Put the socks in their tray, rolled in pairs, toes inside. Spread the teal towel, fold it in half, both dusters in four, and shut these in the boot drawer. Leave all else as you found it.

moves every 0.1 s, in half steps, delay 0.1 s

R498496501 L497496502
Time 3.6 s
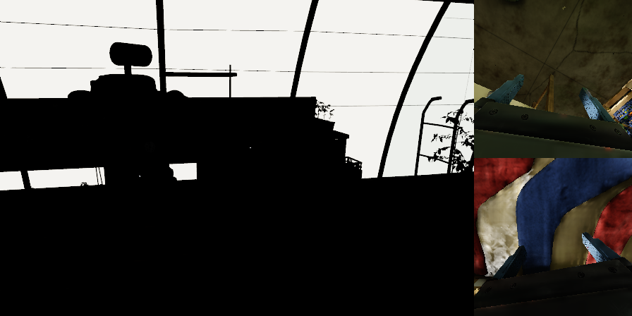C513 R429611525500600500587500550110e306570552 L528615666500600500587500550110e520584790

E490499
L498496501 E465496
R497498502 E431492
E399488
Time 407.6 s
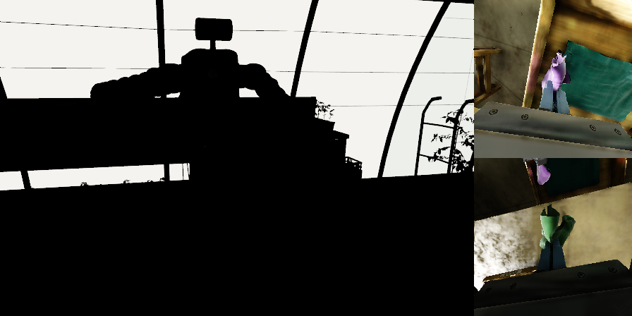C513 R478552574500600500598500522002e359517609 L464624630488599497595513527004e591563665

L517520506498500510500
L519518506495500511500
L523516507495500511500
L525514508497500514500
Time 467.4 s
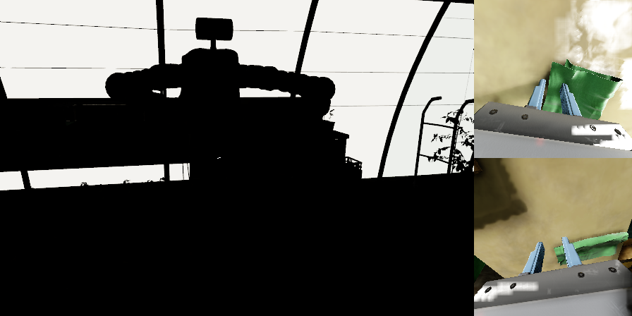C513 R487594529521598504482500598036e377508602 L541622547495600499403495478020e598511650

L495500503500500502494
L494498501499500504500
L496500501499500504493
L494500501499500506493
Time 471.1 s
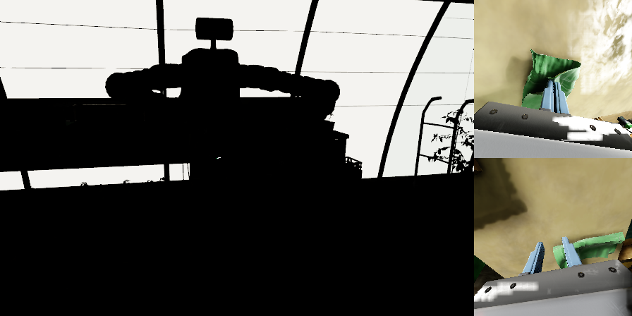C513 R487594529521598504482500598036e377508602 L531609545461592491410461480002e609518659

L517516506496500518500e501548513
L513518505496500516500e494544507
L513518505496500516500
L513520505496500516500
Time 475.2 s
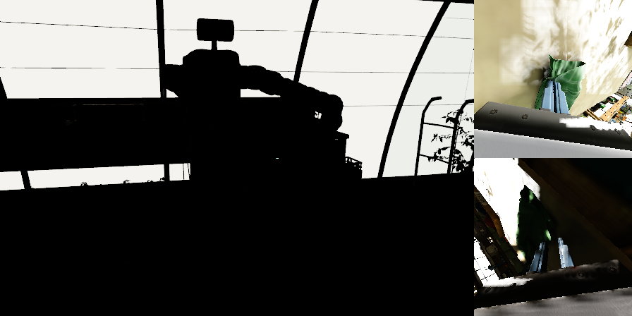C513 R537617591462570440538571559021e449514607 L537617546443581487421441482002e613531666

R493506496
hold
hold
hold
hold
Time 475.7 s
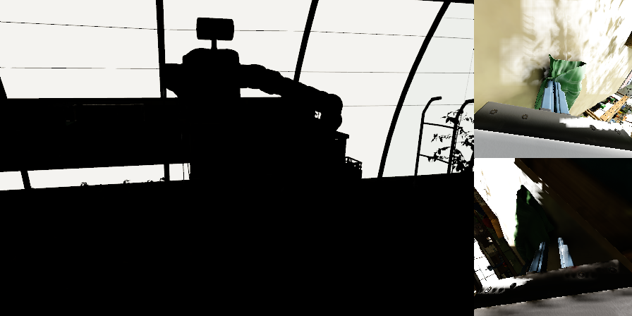C513 R536619590462571440538571560021e449514608 L537617546442581487421441482002e613531666

hold
hold
R496496501
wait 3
R491498488
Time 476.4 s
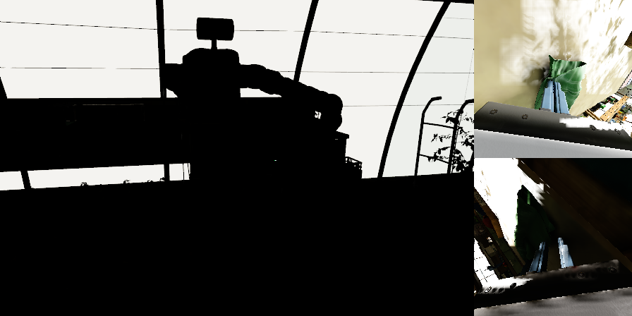C513 R536618590462571440538571560021e449514607 L537617546443581487421441482002e613530666

R481498475
R478496472
R482496480
R487498487
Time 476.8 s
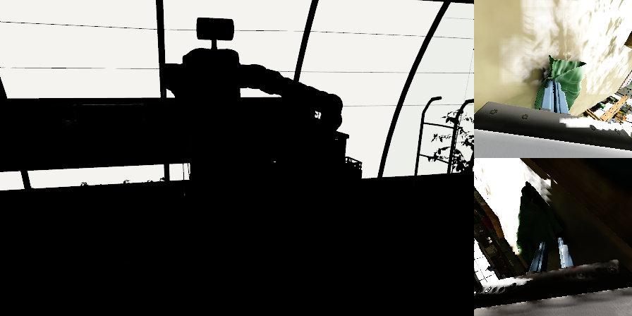C513 R533618586462571440538571560021e446514606 L537617546443581487421441482002e613530666

R492500492500500500491
R498502502
R501502506500500500479
R503502507
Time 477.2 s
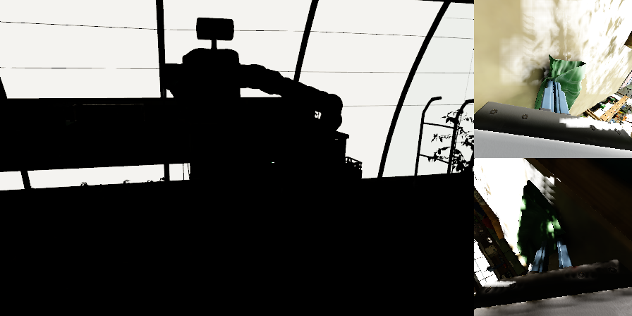C513 R532619584462571440538571560006e444514606 L537617546442581487421441482002e613530666

R501500504
hold
hold
hold
R492484506501500496500 L496490501501500494500
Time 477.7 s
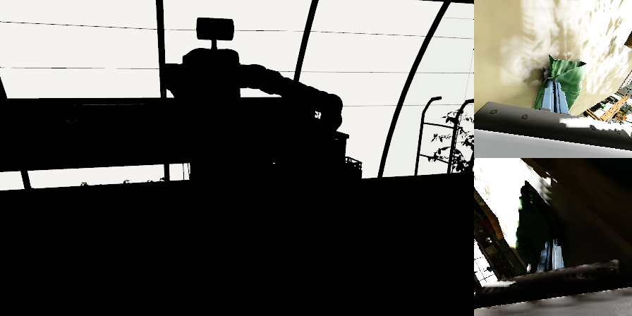C513 R532620585462571440538571560002e445515606 L537617546443581487421441482002e613530666

R486472509502500490500 L494482501503500488500
R481466510503500488500 L492478500503500486500
R479470510503500488500e467488490 L489478502504500484500
R477472509501500486500e463490490 L490478500504500484500
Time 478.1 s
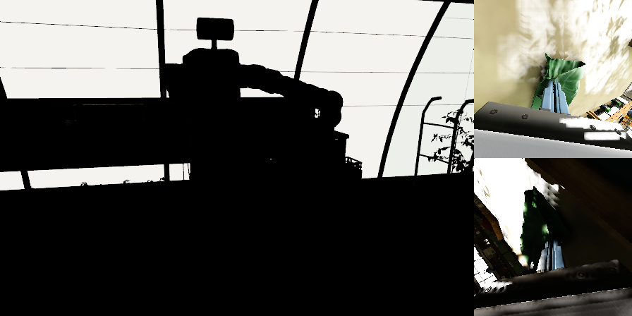C513 R529614587467574441543567561002e438511604 L536614546450586489416449481002e612525663

R477474509502500484500e458492488 L488478499503500486500e472476469
R477478511504500482500e451496489 L486480499503500486500e470482471
R475476509506500483500 L481472496501500486500e466482468
R472478508506500483500 L478476499504500484500e464482467
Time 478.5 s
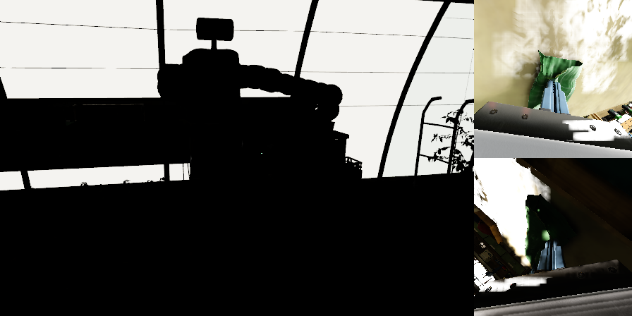C513 R525610588476578443550561562002e429508602 L533610545458590491412457480002e610519660

R470480507504500482500 L476476497504500484500e461482466
R470480505504500482500 L476480497503500486500e460488468
R470480504504500482500 L474478496503500486500
R471484502504502482500 L476484499504500484500
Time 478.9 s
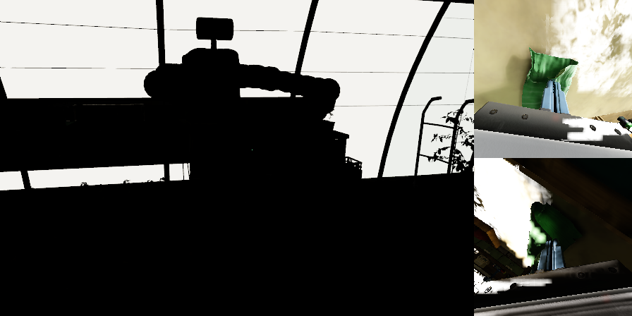C513 R518606589487583446557551564002e413505600 L528606544469595493408468479002e604511654

R471484500504500482500 L472482496504500484500
R467484499504500482500 L470482495504500482500
R466484498504500482500 L470484495504500482500
R466486496504500481500 L468482495502500482500
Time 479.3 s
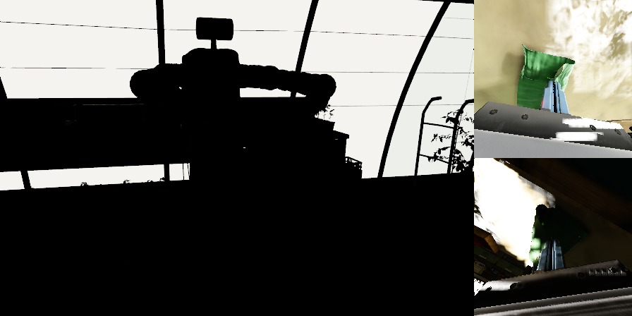C513 R513603589497585448563543565002e403506599 L523603543479598496405478478002e598507649

R466488496504500482500e435506506 L468486497504500482500e441490464
R466488496504500482500 L468488495504500482500e435492463
R468490497504500482500 L468490495504500484500e433496462
R470494495504500482500 L470494495504500484500
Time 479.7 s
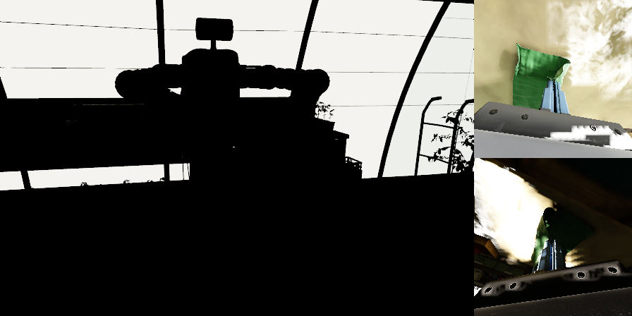C513 R506601587508586450568532566002e388506600 L517601542491600498403491478002e589502643

R470496495504500484500 L470492495504500484500
R472496498504500484500 L472494498502500484500
R472496498504500484500 L472496498502502484500
R472496496504500484500 L472496496504500484500
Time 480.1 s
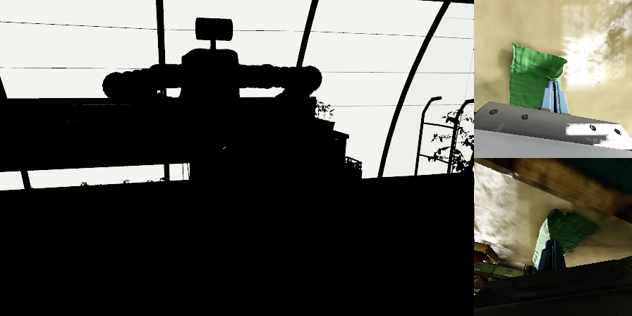C513 R499601586519586453571521567002e371508604 L510601540504600500403504478002e577498637

R474496496504500484500 L474496496504500484500
R486496499 L486496499
Re500500500
L503496503500500500500
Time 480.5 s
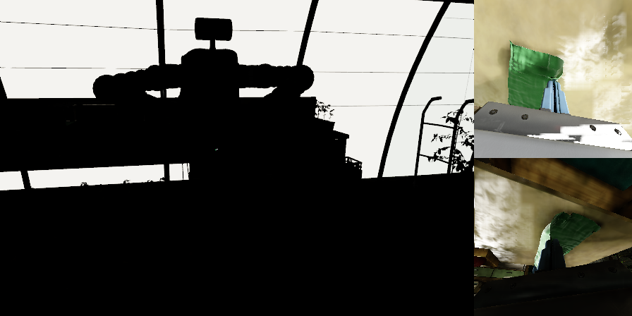C513 R495600585525585454572515568002e363510606 L506600539511599502403511478002e570498635

hold
hold
hold
hold
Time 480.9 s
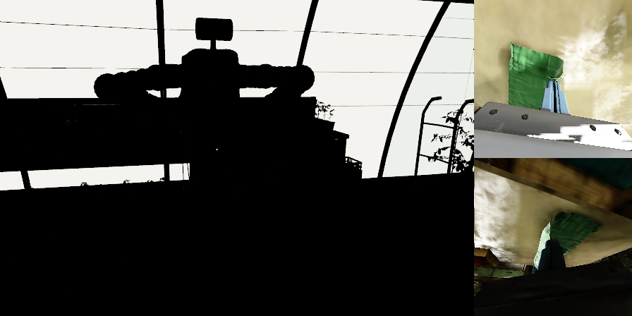C513 R495601585525585454572515567002e364509606 L506600539511599502403511478002e570498634

R502498502 L503498505
R503498503
hold
L502496502
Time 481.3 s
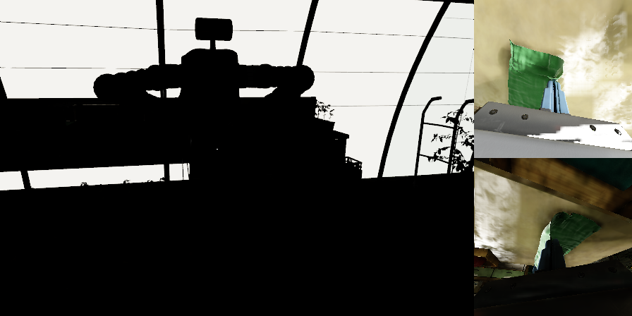C513 R496601585525585454572515567002e364509606 L506601539511599502403511478002e570498635

hold
hold
R515498507498500508500 L513496505498500510500e509518504
R528498511496500516500 L527496508496500519500e538524515
R537498510496500519500 L539498509494500525500e552530522
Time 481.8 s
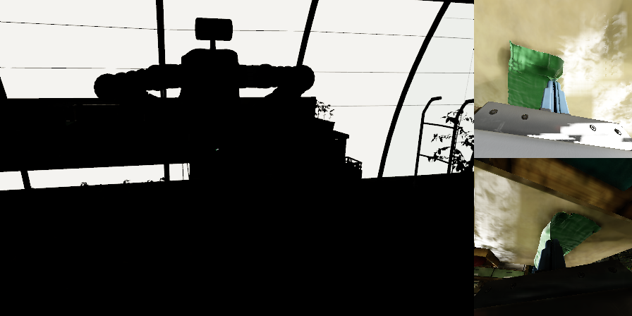C513 R496601585524586454572517568002e366509605 L507601540508600502403509478002e572498635

R537500510495500521500 L539500511494500527500
R535502510495500521500 L535500510494500525500
R532502511495500521500 L532502511494500525500
R533502510495502521500 L531502509494500525500
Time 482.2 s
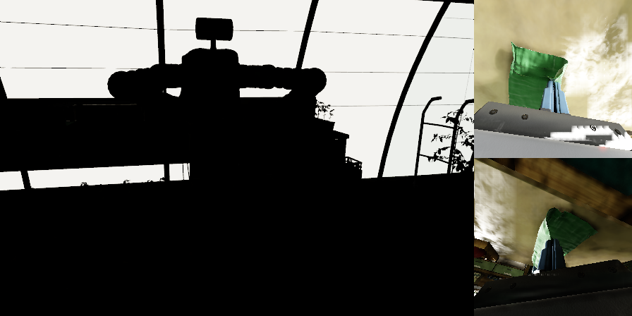C513 R505602587509586451568531567002e386506601 L515601541488599497403488478002e590503644

R535506510494502525500e599496490 L535508510494500525500
R537512510494500527500e604498493 L537512510494500525500
R539514511494500527500e603504497 L539516511494500525500
R535518510494500527500 L535518510494500525500e530558529
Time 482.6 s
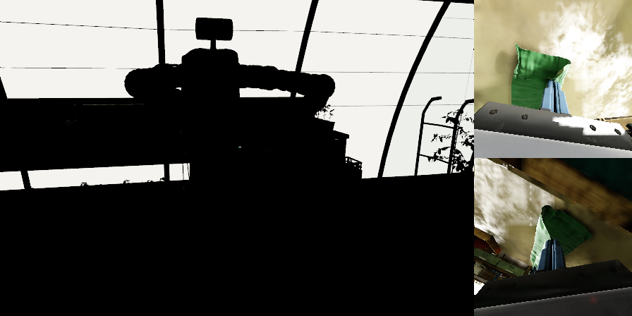C513 R511603589495585448562544565002e400505599 L521603543472596494406472479002e599509650

R531518509494500525500 L529518509494500525500e522558528
R527518508495500521500 L523516507493500521500e515556524
R523520509496500519500 L523520509496498516500e508552518
R521520509496500518500 L521520509497500514500e503548513
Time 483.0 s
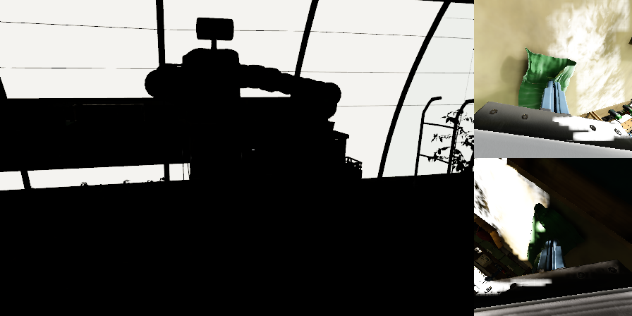C513 R519608590480581444553557563002e419505600 L529608544456589490413455481002e608518658

R521520507494500517500 L521518505497500514500
R519518504494500517500 L519520504497500514500
R517520506496500518500 L519520506497500514500
R515522507496500518500 L515522507497500514500
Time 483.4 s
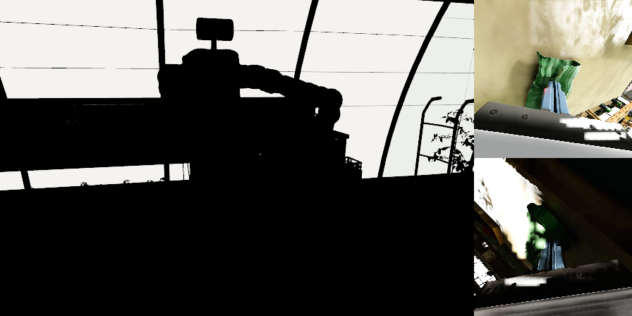C513 R524613591470575442545565561002e432508602 L533612545447584489418446481002e611525663

R511522507496500516500 L511520507497498514500
R505512503498500510500 L505512503496498509500
L500502502497500503500
hold
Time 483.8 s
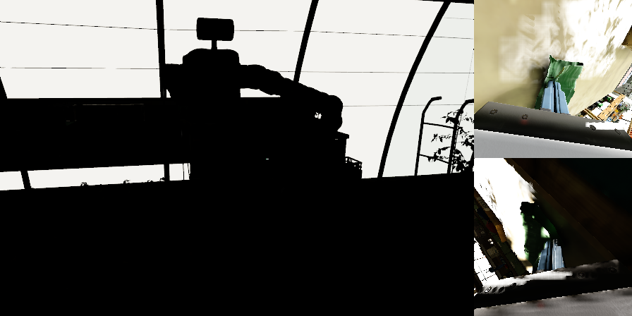C513 R527617592462570440538571559002e441512605 L537617546440579486423438483002e613533667

hold
hold
R500496502
R500496502500500500510 L500496502500500500510
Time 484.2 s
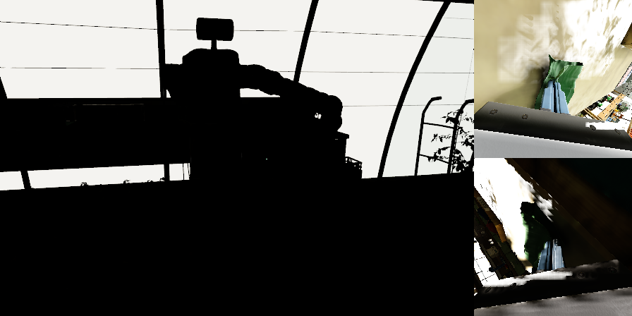C513 R526617592462571440538571559002e441512605 L536617546440579486423438483002e613532667

R500496502500500500509 L500496502500500500509
hold
hold
hold
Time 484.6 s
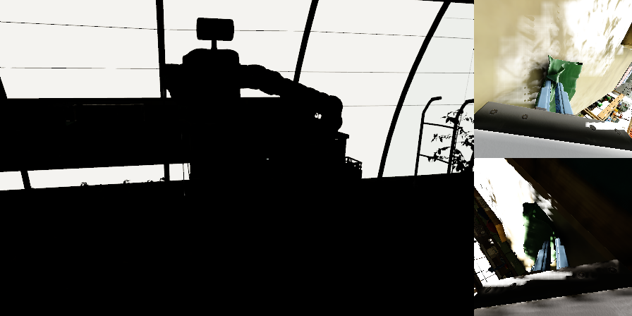C513 R527617592462571440538571560011e441512605 L537617546440579486423438483011e613533667

hold
R498498502500500500511 L498496502500500500511
hold
hold
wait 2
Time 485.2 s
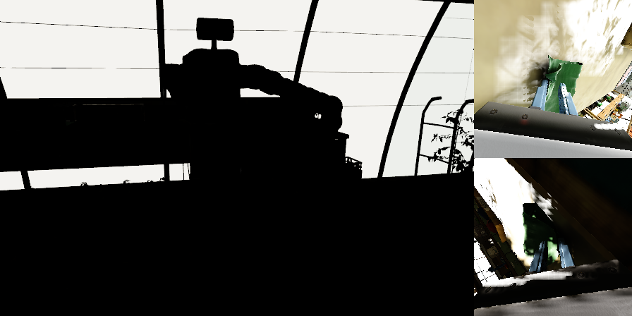C513 R527617592462571440538571560022e441512605 L537617546440579486423438483022e613533667

hold
R499494504 L500494502
R502488509 L503488503
R508480518 L509480504
R511474523 L515472507e497496495
R513468524 L517468506e497490493
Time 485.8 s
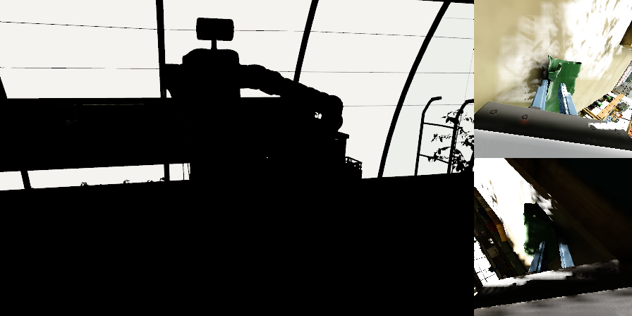C513 R528615594462571440538571560022e443511605 L538615547440579486423438483022e615531668

R512466521 L515468506
R505470513503498497500 L511472505503494497500
R499474504508494494500 L510476502506484491500
R492472492512492491503e463486490 L509476498509478488503
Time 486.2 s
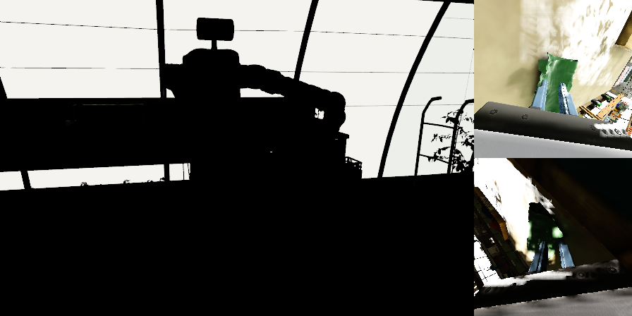C513 R530610598463571441538570560022e443509605 L541610547441579486423439481022e617527669

R487470485515490489500e456484488 L509478496511474486500
R485470478515490489504e450480486 L509478496511474486500
R481472475515490489500 L511480496511474488500e488474481
R478470470515490489500 L512478494511474488500
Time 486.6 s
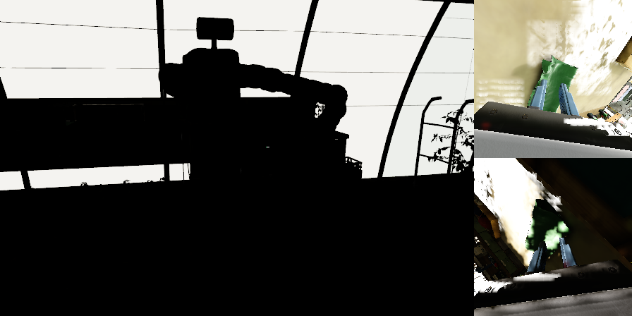C513 R528604595472579446538561569026e433503602 L544606546451585482423448463025e619519668

R475470464515490489500 L512476492509474488500
R474478463515492489503 L507484495509476486504
R474478461515492489500 L508482494511474486500
R472482461515490489500 L508482494511474488505
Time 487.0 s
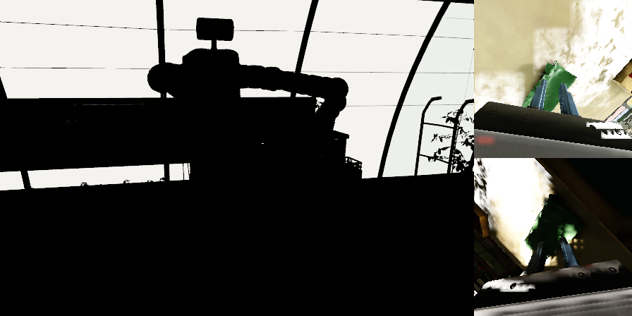C513 R523598586483587454538548579029e415499599 L547602545464591481428459443029e617508664

R472486459515490489500 L508486494511474488500
R475492457515488489500 L506486493511474488500e465484465
R475496457517484489500 L504488493513472495500e464490467
R476496453517480489503 L506488493515470499500
